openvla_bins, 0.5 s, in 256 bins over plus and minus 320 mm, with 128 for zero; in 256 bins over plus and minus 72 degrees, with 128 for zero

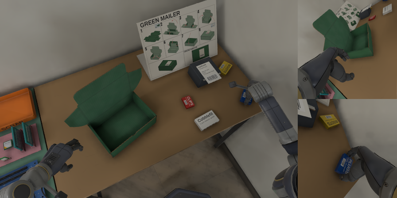R 491 -14 983, 15 53 84, 44 -79 42, 66, tips 15 6 125, 24 87 125, 7 87 125, -10 40 62, -21 40 56. L -275 215 732, 7 30 95, -35 90 -26, 53, tips 15 -13 124, 24 -81 125, 6 -81 125, -10 -40 66, -21 -39 60. Base. Camera 883, -1 -47 -88

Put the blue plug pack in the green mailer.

128 124 121 128 128 128 137 128 128 128 128 128 128 128 128 128 128 128 126 128 128 127 128 128 128 128 128 128 140 128 128 128 128 128 128 128 128 128 128 128 128 128 128 128 128 128 128
